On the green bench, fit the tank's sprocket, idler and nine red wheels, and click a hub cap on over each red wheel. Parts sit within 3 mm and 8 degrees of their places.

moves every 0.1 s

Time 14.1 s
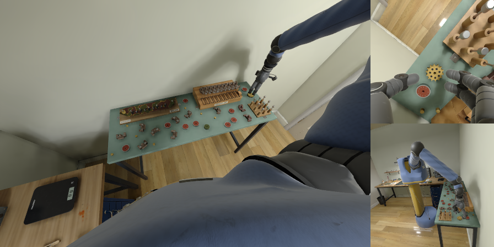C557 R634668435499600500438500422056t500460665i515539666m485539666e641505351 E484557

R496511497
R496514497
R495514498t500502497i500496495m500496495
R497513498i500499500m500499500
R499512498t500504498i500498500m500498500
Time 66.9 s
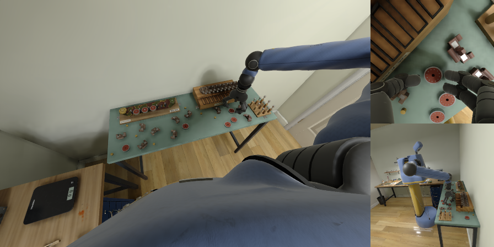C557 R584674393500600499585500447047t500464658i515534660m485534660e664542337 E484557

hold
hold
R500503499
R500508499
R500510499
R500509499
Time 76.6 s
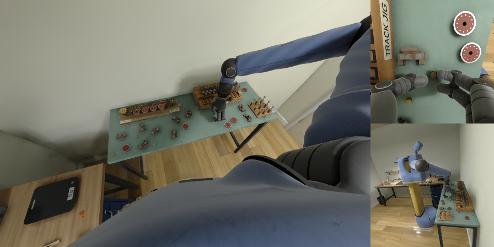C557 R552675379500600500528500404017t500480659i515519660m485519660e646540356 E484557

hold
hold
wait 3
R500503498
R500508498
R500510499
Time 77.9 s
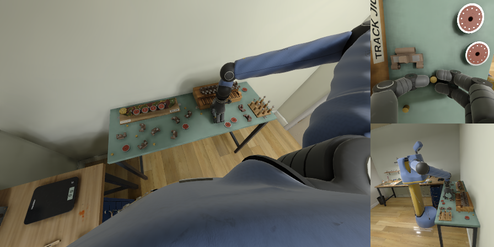C557 R552681379500600500527500404010t500483658i515516660m485516660e646546357 E484557

Rt500503500i500495500m500495500
Rt500503500i500496500m500495500
Rt500503500i500496500m500496500
Rt500498500i500501500m500496500
Rt500499500i500499500m500501500
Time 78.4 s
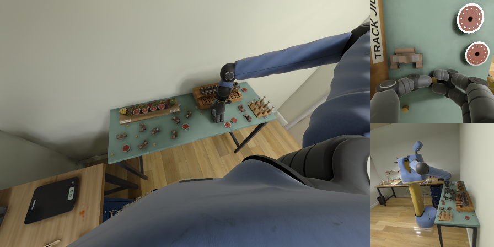C557 R552681379500600500527500404002t500487658i515512660m485510660e646546357 E484557

Rt500500499m500500499
R499499499m500501500
R498493499t500501500
R493486500
R480482500
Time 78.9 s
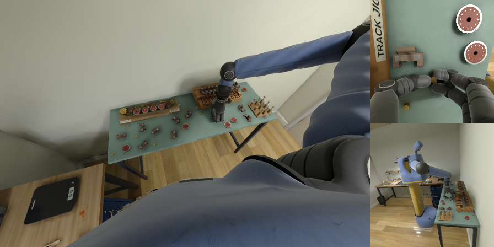C557 R551679379500600500527500404003t500486658i515512660m485510659e645545357 E484557

R465483500m500499500
R454485501e463493528
R449487502e458492530
R448488502t500501500e457495528
R447488501i500498499e456497526
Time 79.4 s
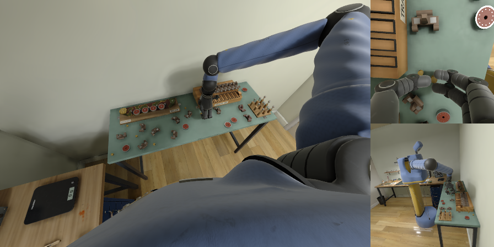C557 R531672380500600500527500404002t500486658i515512660m485510659e626541371 E484557

R447489501e452496525
R447489502
R447489502
R446491501
R447491501e452497516
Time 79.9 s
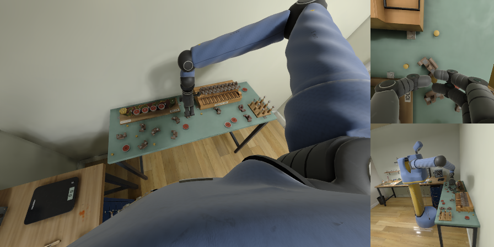C557 R500666381500600500527500404002t500486658i515512660m485510659e599539384 E484557

R448492501e452497513
R446492501e453498512
R447493501e452501509
R446490502e452498508
R448495500e454503506
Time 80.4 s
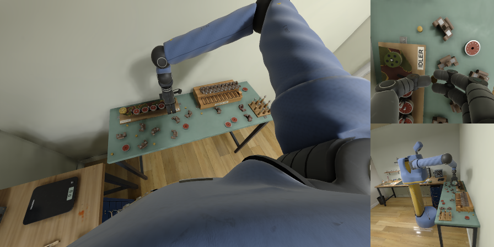C557 R472663382500600499527499404002t500486658i515512660m485510659e571537390 E484557

R447491502501500501500e449489503
R447495501e445483500
R446492502e447487498
R448495501t500502499e451499497
R447495501
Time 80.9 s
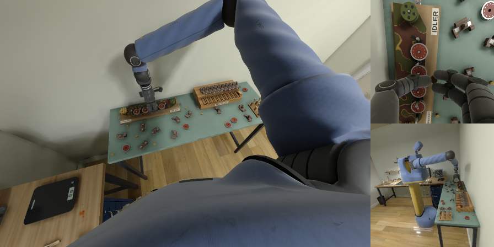C557 R444660384500600499527499404002t500486658i515512660m485510659e543532390 E484557

R447496501
R450499501
R453500501
R463501500
R474502500e475505494
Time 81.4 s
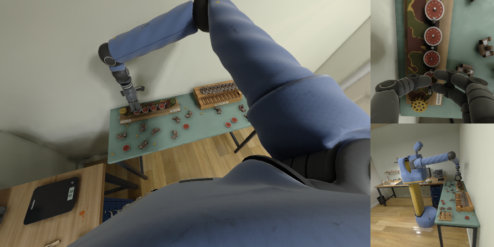C557 R420659385500600499527499404002t500487658i515512660m485510659e520535386 E484557

R485503500e485502496
R493503499e492503498
R497502499e495505499
hold
hold
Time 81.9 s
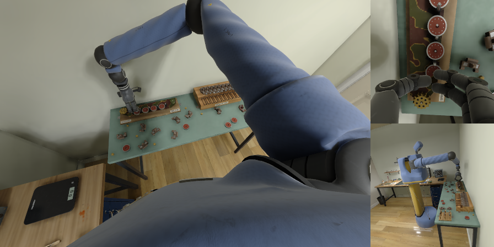C557 R414662386500600500527500404002t500487658i515512660m485510659e515536385 E484557

hold
hold
hold
hold
R501499499
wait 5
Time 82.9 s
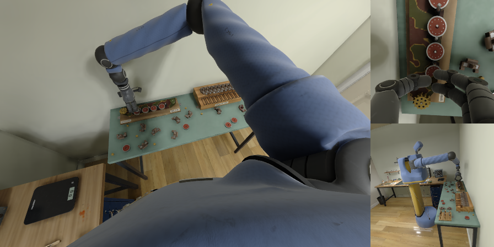C557 R415662386500600500527500404002t500487658i515512660m485510659e516535386 E484557

hold
R498500498
R498503498
R498507498
R499509498
R500511498
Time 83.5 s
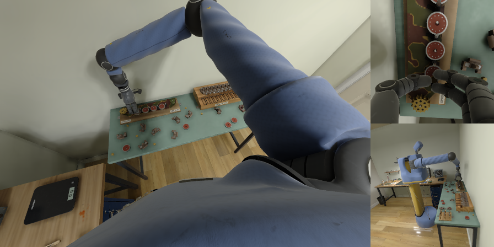C557 R414665385500600500527500404002t500487658i515512660m485510659e515537385 E484557

R500511499
R500508499
R499505499
R499503499
R499503499
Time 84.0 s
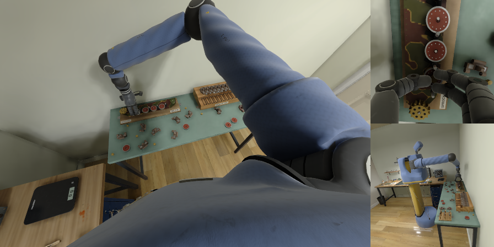C557 R414669386500600500527500404002t500487658i515512660m485510659e514541385 E484557

hold
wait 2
Rt500501500i500499500
R499498498t500501500
Rt500499500i500501500m500501500
R499498499t500498500i500502500m500502500
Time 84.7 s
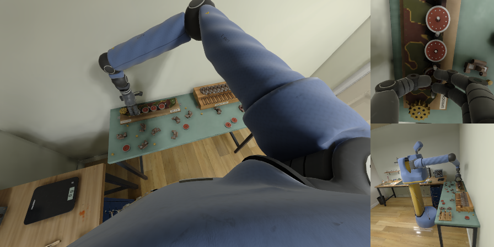C557 R414669385500600500527500404003t500486658i515512660m485510659e514541385 E484557

R500495499t500496500i500504500m500504500
R500492498t500496500i500504500m500504500
R500491496m500505500
R501492494
R502494490i500501500m500503501
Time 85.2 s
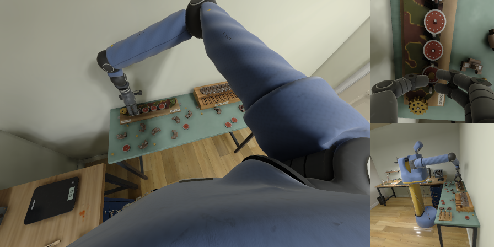C557 R414666384499600500527500404012t500482658i515516660m485515659e515539386 E484557

R503498488
R502502491
R500506495
R499510497
R500514498
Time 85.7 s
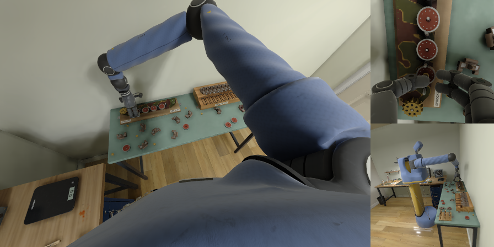C557 R415668381499600500527500404011t500484655i515517660m485517660e515540386 E484557

R501520499t500498503
R501524499
R502522497t500495508
R502520495
Rt500492512i500500501
Rt500491514
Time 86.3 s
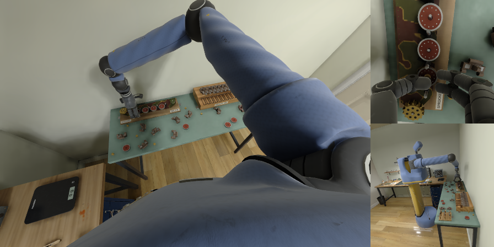C557 R414670383499600502527502404008t500487649i515517659m485517660e514542387 E484557

R502517495t500485516i500504501m500504500
R502503495t500483518i500505502e500500500
R502488494t500483518i500503501m500501500
R502482492t500483515i500499500
R502482488t500487510m500499500
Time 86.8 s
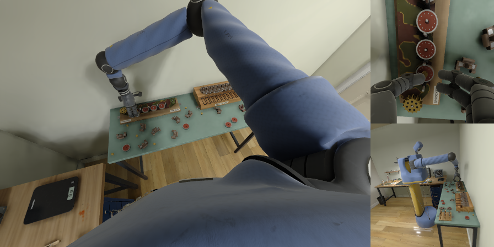C557 R416664380499600500527501404027t500471667i515520660m485519660e516538386 E484557

R504489472t500497501
R506498458t500508493
R506507450t500510491e495507499
R506513448t500508493
R506516451
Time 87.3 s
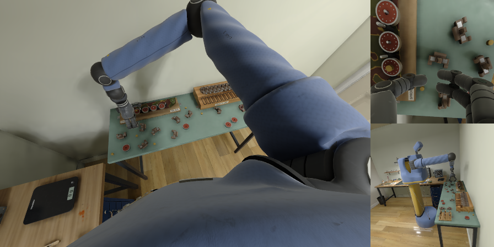C557 R419666357499600500527500404019t500478659i515519660m485519660e515538386 E484557

R506518455
R505516465
R503514475
R501510486
R500507492
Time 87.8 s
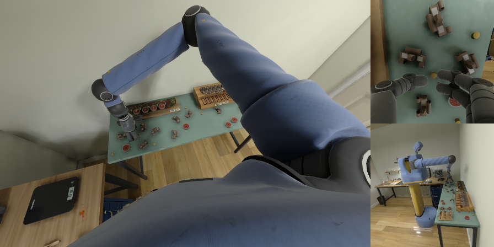C557 R421674343500600500527500404018t500479659i515519660m485519660e511546385 E484557

hold
hold
hold
R500499499
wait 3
R498504499
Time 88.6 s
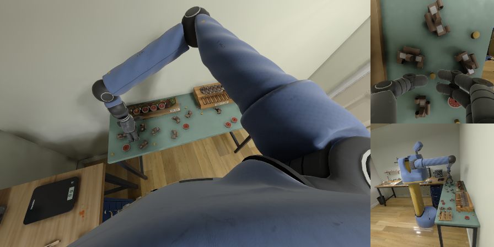C557 R421674343500600500527500404018t500479659i515519660m485519660e511547385 E484557

R497509499
R498510499
R499509499
R500508499e497505499
R500507499t500503500i500496500m500496500e497503499
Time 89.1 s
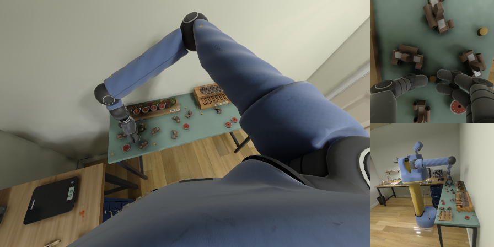C557 R420679343500600500527500404018t500479659i515519660m485519660e510550384 E484557

R500504499t500504500i500495500m500495500
R500503498t500504500i500495500m500495500
R499502499t500504500i500495500m500495500
Ri500495500m500495500
Rt500503500i500495500m500496500
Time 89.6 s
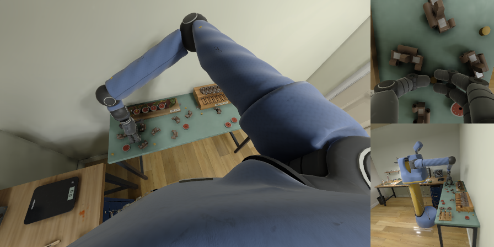C557 R420681343500600500527500404005t500485658i515512660m485512660e509551384 E484557

Rt500503501i500496501m500496501
Rt500499500i500501500m500501500
Rt500500499i500500499m500500499
R500501499
R500493500t500501500i500499500m500499500
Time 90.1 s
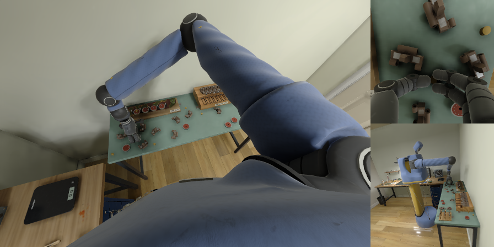C557 R420681343500600500527500404003t500485657i515510659m485510659e509551384 E484557

R501484504
R502475516
R505472530
R507472540
R508474547
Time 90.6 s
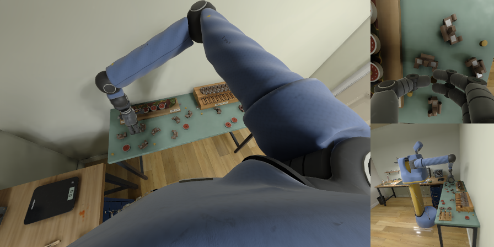C557 R422671352499600500527500404002t500485658i515510659m485510659e517542387 E484557

R508476550e521479504
R508480550
R508483549
R508487547
R507493538
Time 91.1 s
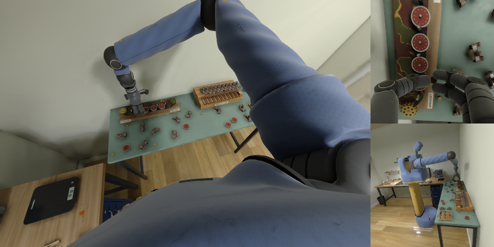C557 R427660379500600499527499404002t500485658i515510659m485510659e528533388 E484557

R505499527
R502504514
R500505505
hold
R499500499
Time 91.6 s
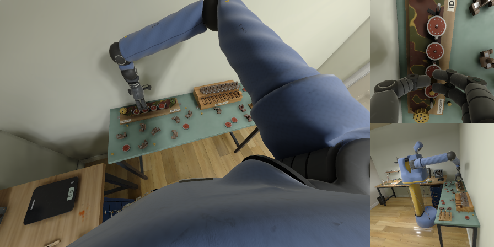C557 R429661390500600499527500404002t500485658i515510659m485510659e529534389 E484557

hold
hold
hold
R500501498
R500504498
R500507498
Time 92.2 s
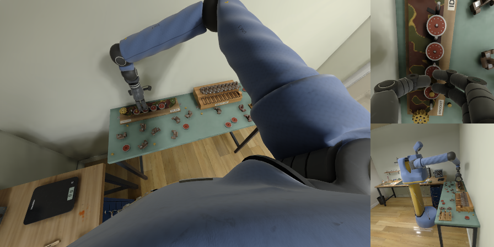C557 R429662390500600500527500404002t500485658i515510659m485510659e529535389 E484557

R500509499
R499510499
R499511498
R499508498
R500505499
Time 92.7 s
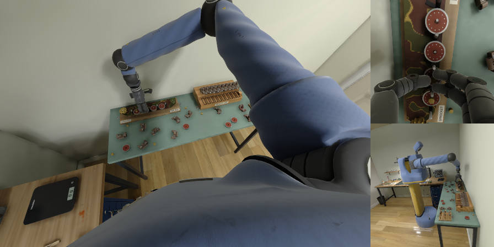C557 R429668389500600500527500404002t500485658i515510659m485510659e528539389 E484557

R500503500
R499503499
R499501499
hold
hold
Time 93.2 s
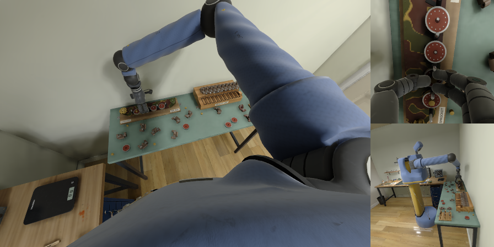C557 R429669389500600500527500404002t500486658i515509659m485510659e528540389 E484557

Rm500499500
R500498499t500499500i500501500m500501500
Rt500498501i500505501m500504501
R499498499t500496501i500507501m500507501e496498499
R499495499i500506501
R499491498t500498500
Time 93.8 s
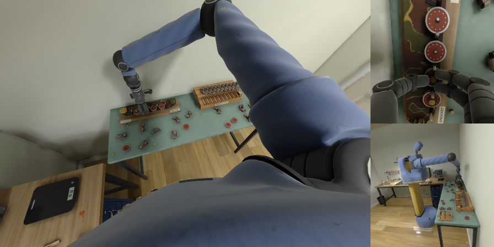C557 R429668389500600500527500404011t500482659i515515660m485516660e528538389 E484557

R501491496
R502492493
R502495490
R502498488
R501502490
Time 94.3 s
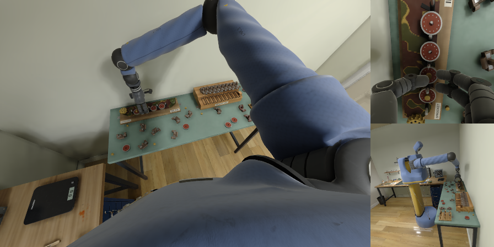C557 R430666386499600500527500404013t500482658i515517660m485517660e530537389 E484557

R500506494
R500511497
R500514499
R500520498
R501524497t500496506
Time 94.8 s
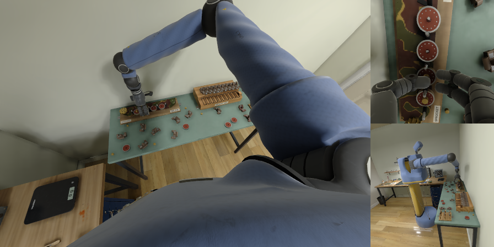C557 R429669386499600501527501404009t500485652i515517660m485517660e529540390 E484557

R501522496t500495508
R502520495t500493513
Rt500494513
Rt500493514
R502516494t500488514i500505500m500504500
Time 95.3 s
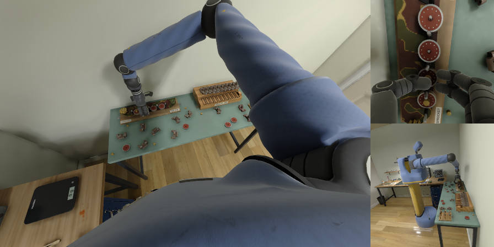C557 R429670387498600502527502404008t500487649i515517660m485517660e528541390 E484557

R502503493t500485515m500505499
R502488493t500485518i500502500m500502500
R503481491t500484517i500499500m500499500e504488500
R505480487499499499500t500487511e505486500
R510486473499498499500t500497502e505491500
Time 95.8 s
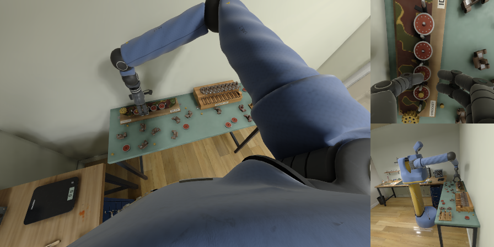C557 R431663381500600500528501404028t500469669i515520660m485519660e531535389 E484557

R514492460499496499500t500507493e508495501
R517498453500495500500t500510491e507501501
R518503451500495500500t500507493e505504501
R518506449499494499500
R517508450499494499500t500501498
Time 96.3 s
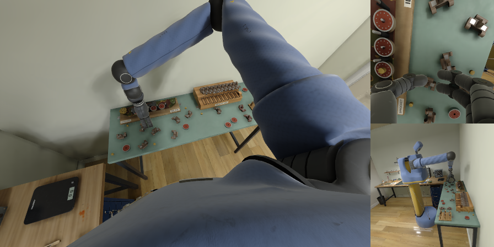C557 R440663359500600500536501407018t500479659i515519660m485519660e534535390 E484557

R517509451499494500500t500501499
R518511451499494500500e497512500
R517513454500495499500e492511500
R514515458500496499500e490513500
R510514468499497500500
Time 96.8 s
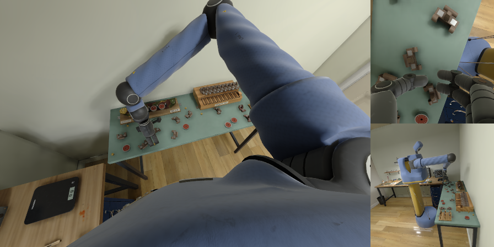C557 R450671332500600500546501411017t500480659i515519660m485519660e530541390 E484557

R507513478
R504510488
R501506494500499499500
R500503498
R500501498500500500500
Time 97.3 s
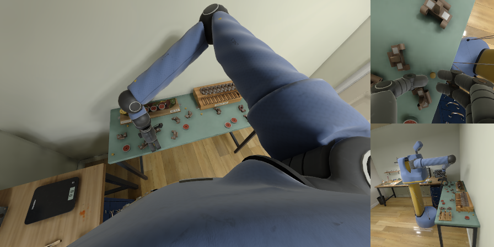C557 R451676328500600500547500412017t500480659i515519660m485519660e527546389 E484557

hold
hold
R499499499
hold
R499499499
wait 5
